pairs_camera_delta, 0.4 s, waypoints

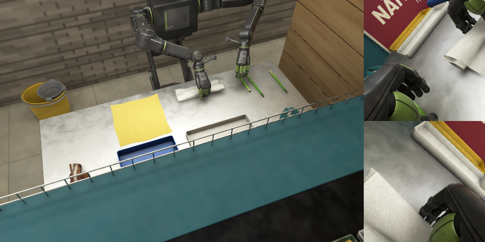R 135 -160 1790, 2 64 77, 37 71 -60, 43, tips 18 -3 124, 21 56 126, 3 54 126, -13 51 122, -28 90 109. L 332 -280 1824, -2 76 65, 18 -64 75, 36, tips 15 -21 124, 21 -72 126, 4 -73 125, -13 -73 122, -28 -75 109. Base. Camera 2164, -2 -64 -77

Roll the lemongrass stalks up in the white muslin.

R: position x=+3 y=-2 z=-20 grip=-18 thumb thumb_x=-2 thumb_y=+13 thumb_z=+1 index index_x=-1 index_y=-6 index_z=-3 middle middle_x=+0 middle_y=-4 middle_z=-2 ring ring_x=+1 ring_y=-3 ring_z=-1 little little_x=+1 little_y=+0 little_z=+0 | L: position x=+0 y=+0 z=+0 thumb thumb_x=-1 thumb_y=+1 thumb_z=+0 index index_x=+0 index_y=+0 index_z=+0 middle middle_x=+0 middle_y=+0 middle_z=+0 ring ring_x=+0 ring_y=+0 ring_z=+0 little little_x=+0 little_y=+0 little_z=+0 | base forward=+0 left=+0 turn_left=+0.0
